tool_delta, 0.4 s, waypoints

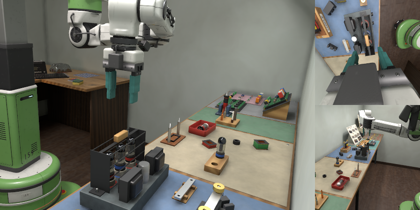R -84 171 667, -1 100 1, -91 -1 42, 60. Base. Camera 452, 2 27 96, 100 -7 0

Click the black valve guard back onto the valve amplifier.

R500500494500500500534 B500500500
